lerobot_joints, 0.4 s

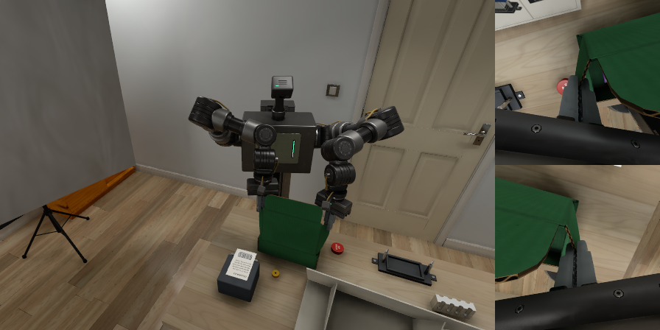R joints 130 7 -111 101 -70 29 -8, 502 -70 185, 11 -4 -99, 17 -98 6, 2. L joints 127 19 -118 92 -70 29 -64, 577 170 183, 12 -4 -99, -70 -71 -6, 2. Torso joints 690. Base. Camera 1244 -62 871, -83 -6 -55, -7 100 -1
{"right_j1.pos": 130.0, "right_j2.pos": 7.4, "right_j3.pos": -110.9, "right_j4.pos": 101.1, "right_j5.pos": -69.9, "right_j6.pos": 29.5, "right_j7.pos": -7.9, "right_grip.pos": 2, "left_j1.pos": 127.2, "left_j2.pos": 18.7, "left_j3.pos": -117.9, "left_j4.pos": 91.5, "left_j5.pos": -69.6, "left_j6.pos": 28.9, "left_j7.pos": -63.6, "left_grip.pos": 2, "t1.pos": 690.1, "forward.pos": 0.0, "left.pos": 0.0, "turn_left.pos": 0.0}

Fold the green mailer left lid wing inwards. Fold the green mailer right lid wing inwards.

{"right_j1.pos": 131.3, "right_j2.pos": 3.6, "right_j3.pos": -110.1, "right_j4.pos": 107.4, "right_j5.pos": -68.3, "right_j6.pos": 21.7, "right_j7.pos": 24.5, "right_grip.pos": 0, "left_j1.pos": 126.2, "left_j2.pos": 23.5, "left_j3.pos": -111.9, "left_j4.pos": 104.8, "left_j5.pos": -68.3, "left_j6.pos": 17.4, "left_j7.pos": -30.6, "left_grip.pos": 0, "t1.pos": 690.2, "forward.pos": -0.1, "left.pos": 0.0, "turn_left.pos": 0.0}
